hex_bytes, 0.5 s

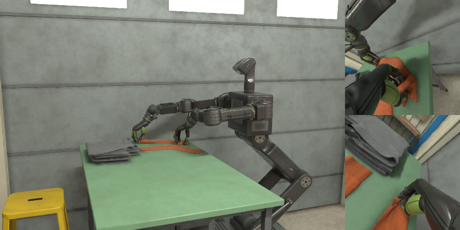R -218 494 2047, -1 100 -1, -95 -1 -31, 0, tips 13 48 121, 22 55 126, 4 56 126, -12 49 122, -28 51 109. L 63 494 2022, -4 100 2, 81 5 -59, 24, tips 16 -30 123, 21 -69 125, 4 -71 124, -13 -66 122, -28 -69 110. Base. Camera 1329, 0 16 99, 100 0 0

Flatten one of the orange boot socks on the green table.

800800800800800800FFF80080080080080080080080080080080080080080080080080080080080080088B80587380F8007D28038007EA80D8007BB8007FF7C27F3800800800
